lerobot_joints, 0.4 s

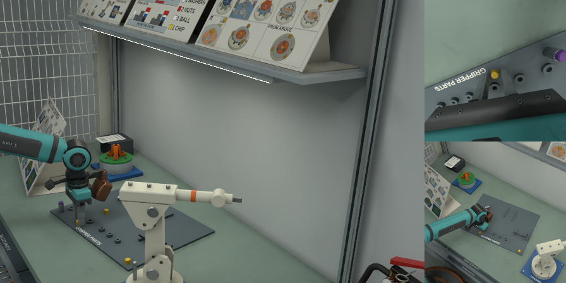R joints 34 -10 119 0 71 -14, 454 -265 24, 0 0 -100, 34 94 0, 27. Base. Camera -455 -1405 797, 78 54 -33, 58 -81 4
{"j1.pos": 34.0, "j2.pos": -10.2, "j3.pos": 119.0, "j4.pos": 0.2, "j5.pos": 71.2, "j6.pos": -14.0, "grip.pos": 25, "forward.pos": 0.0, "left.pos": 0.0, "turn_left.pos": 0.0}

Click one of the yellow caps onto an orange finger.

{"j1.pos": 34.0, "j2.pos": -10.2, "j3.pos": 119.0, "j4.pos": 0.2, "j5.pos": 71.2, "j6.pos": -14.0, "grip.pos": 0, "forward.pos": 0.1, "left.pos": 0.1, "turn_left.pos": 0.0}
